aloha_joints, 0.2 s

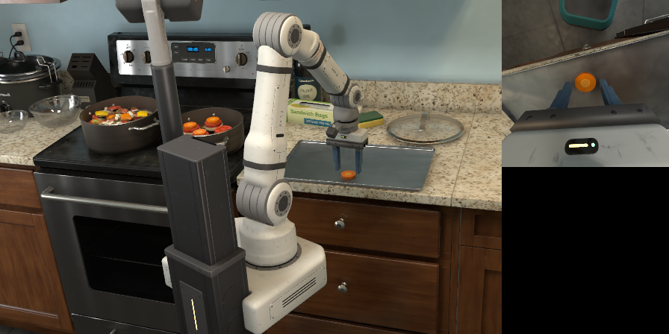R joints -5 10 127 0 43 -9, 444 34 35, -1 0 -100, -25 97 0, 54. Torso joints 461. Base. Camera -996 -1084 923, 62 66 -43, 69 -71 -10
[-0.087, 0.179, 2.216, 0.000, 0.754, -0.163, 0.49, 0.461, 0.000, 0.000, 0.000]

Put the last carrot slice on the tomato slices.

[-0.087, 0.207, 2.232, 0.000, 0.710, -0.163, 0.49, 0.461, 0.000, 0.000, 0.000]
